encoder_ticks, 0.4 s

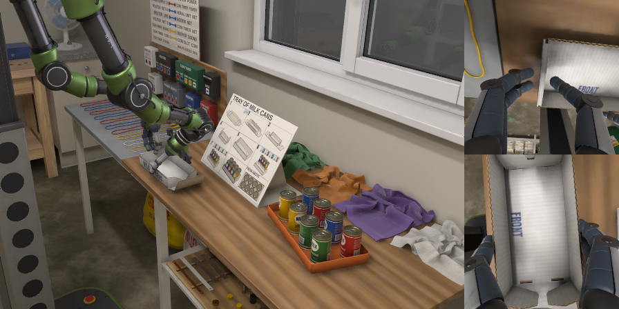R joints -9 17 49 32 -100 0, 468 -36 838, 8 47 -88, 99 -11 4, 126, tips 0 -82 140, 12 61 149, -12 63 149. L joints -6 6 71 41 -80 82, 477 109 855, 0 0 -100, -10 -100 0, 25, tips 0 22 144, 12 -20 146, -12 -20 146. Torso joints 816. Base. Camera -440 -1438 1638, 59 69 -41, 76 -65 1
1942,2243,2603,2410,914,2049,126,0,-82,140,12,61,149,-12,63,149,1981,2119,2858,2512,1135,2983,25,0,22,144,12,-20,146,-12,-20,146,816,0,0,2048

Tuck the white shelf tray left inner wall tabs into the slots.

1942,2242,2602,2409,920,2046,112,0,-77,143,12,55,151,-12,62,150,2014,2116,2882,2506,1099,2973,29,0,24,145,12,-22,146,-12,-22,146,816,0,0,2048
